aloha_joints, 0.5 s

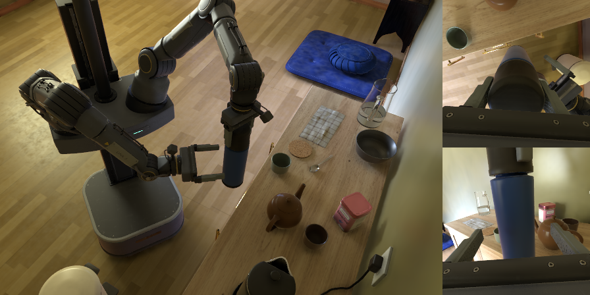R joints -21 69 5 93 -54 -56 6, 511 231 182, 33 94 0, 94 -33 0, 110. L joints 20 31 32 72 -36 86 -155, 530 285 293, 0 0 -100, 21 -98 0, 72. Torso joints 537. Camera 1129 -126 1062, -57 34 -75, 46 89 5
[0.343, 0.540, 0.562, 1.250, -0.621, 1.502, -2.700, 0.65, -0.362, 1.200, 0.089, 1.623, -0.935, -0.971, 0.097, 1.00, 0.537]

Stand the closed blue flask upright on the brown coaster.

[0.416, 0.480, 0.517, 1.114, -0.578, 1.612, -2.685, 0.56, -0.329, 1.156, 0.062, 1.709, -0.962, -1.026, 0.086, 1.00, 0.537]
